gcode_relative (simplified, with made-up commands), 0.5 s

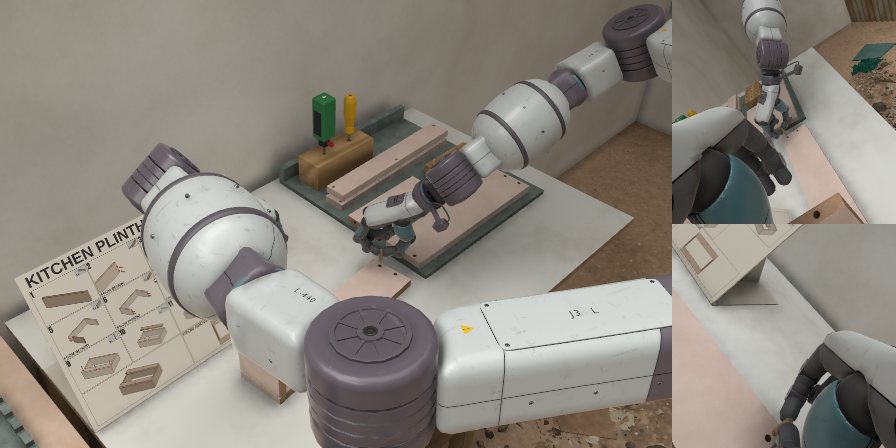R 710 -132 50, 7 -2 -100, 96 26 7, 0, tips 24 46 132, 28 69 134, 9 56 79. L 742 252 293, 1 -1 -100, 16 99 -1, 50, tips 21 -23 153, 30 -93 154, 6 -93 154. Base. Camera 190 902 1078, 40 -66 -63, -85 -52 0

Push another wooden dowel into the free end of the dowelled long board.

T1 G91 G1 X-0.3 Y0.5 Z-12.5
T1 M100 (thumb) 0.9 0.5 -0.8
T1 M100 (index) -0.2 -0.9 1.0
T2 G91 G1 X0.0 Y0.0 Z0.0 A0.0 B0.0 C0.0 S49.7
